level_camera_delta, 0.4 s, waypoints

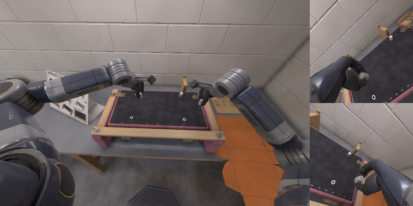R 236 426 391, 0 100 0, 16 -1 99, 15, tips 14 31 124, 23 61 125, 6 60 125, -10 43 56, -22 42 51. L -80 424 438, 1 100 0, -16 0 -99, 14, tips 15 -31 124, 24 -62 126, 6 -59 125, -10 -43 56, -22 -42 51. Base. Camera 738, 0 75 67, 100 0 0

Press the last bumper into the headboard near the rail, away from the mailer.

R500500500500500500486t502517495i498489496m500493497r500500500l500500500 L500500500500500500486t502483495i498512496m500506497r500500500l501501501 B480501553
